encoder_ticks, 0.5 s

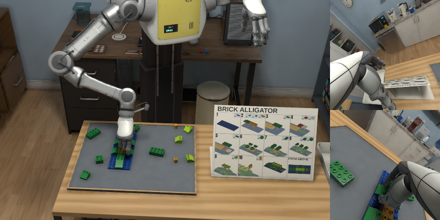R joints 8 63 -55 122 1 -72 96, 470 -372 39, 1 -1 -100, 90 -43 1, 14, tips 15 30 134, 16 71 135, 7 49 68, -11 47 60. L joints 98 59 -61 125 79 -95 87, 577 97 552, 0 0 -100, -100 0 0, 104, tips 9 10 133, 25 -112 135, 6 -113 135, -11 -113 131. Torso joints 832. Base. Camera 1781 -711 1222, -76 29 -58, 36 93 1
2141,2768,1426,3433,2060,1228,3144,14,15,30,134,16,71,135,7,49,68,-11,47,60,3169,2718,1352,3475,2951,962,3040,104,9,10,133,25,-112,135,6,-113,135,-11,-113,131,832,0,0,2048

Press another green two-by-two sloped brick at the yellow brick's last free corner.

2138,2751,1420,3403,2049,1245,3144,0,18,57,124,20,45,125,7,49,68,-11,47,60,3168,2714,1350,3469,2949,963,3036,104,9,10,133,25,-112,135,6,-113,135,-11,-113,131,831,0,0,2048
